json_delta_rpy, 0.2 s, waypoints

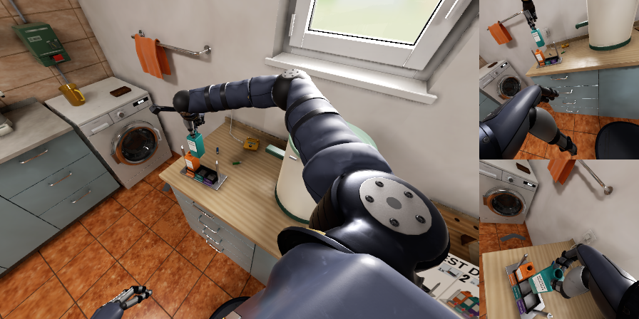R 675 -335 292, 0 1 -100, 80 -61 -1, 17, tips 15 32 124, 24 64 125, 6 63 125, -10 43 56, -22 42 50. L 301 121 147, -18 -29 -94, -66 74 -10, 96, tips 15 12 123, 21 -106 124, 4 -106 125, -13 -107 122, -28 -104 102. Base. Head -44 47. Camera 107 -56 777, 49 -47 -73, -69 -72 0

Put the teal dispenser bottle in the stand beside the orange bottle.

{"right": {"position": {"x": 0.8, "y": 0.7, "z": -25.2}, "rotation": {"roll": 0.1, "pitch": 0.0, "yaw": -0.3}, "grip": 0.02, "thumb": {"thumb_x": 1.2, "thumb_y": 14.7, "thumb_z": -4.3}, "index": {"index_x": -1.7, "index_y": -7.3, "index_z": -2.7}, "middle": {"middle_x": 0.6, "middle_y": -7.1, "middle_z": -2.4}, "ring": {"ring_x": -0.3, "ring_y": -0.6, "ring_z": 0.2}, "little": {"little_x": 0.4, "little_y": 0.0, "little_z": 0.0}}, "left": {"position": {"x": 0.3, "y": 0.1, "z": -0.1}}}
